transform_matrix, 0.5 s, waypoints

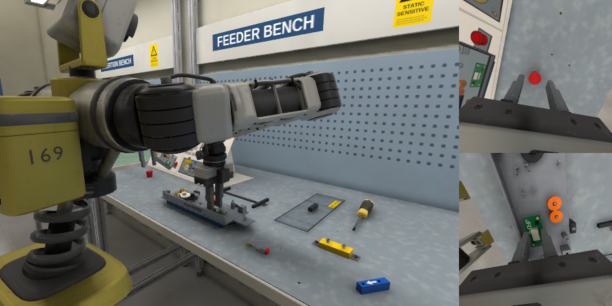R 333 -85 51, 0 0 -100, 99 -15 0, 23. L 523 437 62, -3 -17 -98, -99 14 0, 45. Base. Camera -221 -506 343, 82 54 -20, 55 -83 0
right matrix: 0.150 0.989 0.003 0.333 0.989 -0.150 0.005 -0.085 0.005 0.002 -1.000 0.051; gripper: 0.023
left matrix: -0.142 -0.989 -0.028 0.523 -0.975 0.145 -0.171 0.437 0.173 0.003 -0.985 0.062; gripper: 0.045
base: 0.000 0.000 0.000

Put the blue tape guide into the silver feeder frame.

right matrix: -0.014 1.000 0.005 0.320 1.000 0.014 0.005 -0.170 0.005 0.005 -1.000 0.098
